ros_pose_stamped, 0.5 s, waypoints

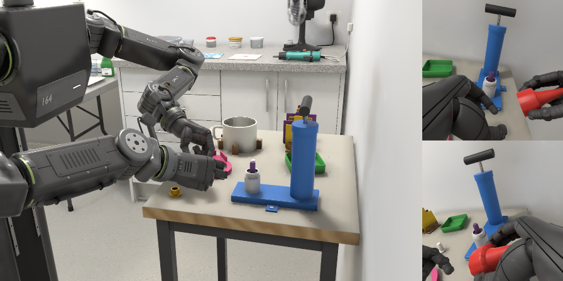R 462 -57 932, 3 81 -58, 100 -4 0, 32, tips 13 13 105, 20 58 105, 6 58 106, -8 36 47, -18 35 43. L 428 3 926, 22 -73 -65, -96 -29 0, 8, tips 13 -24 104, 14 -54 104, 5 -36 61, -8 -34 55, -18 -33 49. Base. Camera 656 -796 1292, -23 91 -36, 97 23 -3
right_pose: {position: {x: 0.4623, y: -0.0571, z: 0.9323}, orientation: {x: -0.643, y: -0.616, z: -0.328, w: 0.317}}
right_gripper: {position: 0.0324}
right_thumb: {thumb_x: 0.0130, thumb_y: 0.0133, thumb_z: 0.1046}
right_index: {index_x: 0.0201, index_y: 0.0584, index_z: 0.1055}
right_middle: {middle_x: 0.0055, middle_y: 0.0582, middle_z: 0.1057}
right_ring: {ring_x: -0.0081, ring_y: 0.0357, ring_z: 0.0472}
right_little: {little_x: -0.0183, little_y: 0.0352, little_z: 0.0428}
left_pose: {position: {x: 0.4281, y: 0.0033, z: 0.9255}, orientation: {x: 0.730, y: -0.540, z: 0.337, w: 0.249}}
left_gripper: {position: 0.0083}
left_thumb: {thumb_x: 0.0130, thumb_y: -0.0241, thumb_z: 0.1035}
left_index: {index_x: 0.0135, index_y: -0.0537, index_z: 0.1043}
left_middle: {middle_x: 0.0053, middle_y: -0.0363, middle_z: 0.0611}
left_ring: {ring_x: -0.0084, ring_y: -0.0337, ring_z: 0.0549}
left_little: {little_x: -0.0180, little_y: -0.0327, little_z: 0.0493}
base: {forward: 0.0000, left: 0.0000, turn_left: 0.000}

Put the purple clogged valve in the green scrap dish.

right_pose: {position: {x: 0.4623, y: -0.0569, z: 0.9322}, orientation: {x: -0.643, y: -0.616, z: -0.328, w: 0.317}}
right_gripper: {position: 0.0175}
right_thumb: {thumb_x: 0.0152, thumb_y: 0.0364, thumb_z: 0.0996}
right_index: {index_x: 0.0181, index_y: 0.0452, index_z: 0.1017}
right_middle: {middle_x: 0.0054, middle_y: 0.0481, middle_z: 0.1024}
right_ring: {ring_x: -0.0082, ring_y: 0.0349, ring_z: 0.0479}
right_little: {little_x: -0.0180, little_y: 0.0352, little_z: 0.0428}
left_pose: {position: {x: 0.5293, y: 0.0485, z: 0.9679}, orientation: {x: 0.747, y: -0.517, z: 0.343, w: 0.239}}
left_gripper: {position: 0.0150}
left_thumb: {thumb_x: 0.0129, thumb_y: -0.0200, thumb_z: 0.1042}
left_index: {index_x: 0.0130, index_y: -0.0590, index_z: 0.1055}
left_middle: {middle_x: 0.0052, middle_y: -0.0363, middle_z: 0.0629}
left_ring: {ring_x: -0.0084, ring_y: -0.0337, ring_z: 0.0563}
left_little: {little_x: -0.0178, little_y: -0.0328, little_z: 0.0502}
base: {forward: -0.0001, left: 0.0001, turn_left: 0.000}
